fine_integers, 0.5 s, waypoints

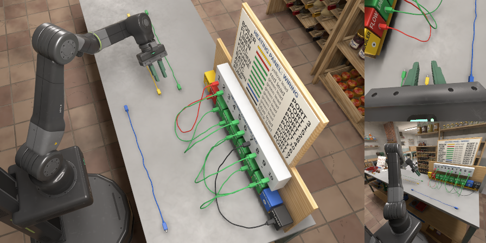R 584 199 155, 15 -57 -81, -97 -25 0, 26. Base. Camera 377 -622 1178, 18 49 -85, 94 -35 0
58369,19876,15523,21197,-16368,6854,2580,0,0,0

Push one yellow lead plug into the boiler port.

57582,24039,8067,17781,-18917,6013,2580,-4,1,1
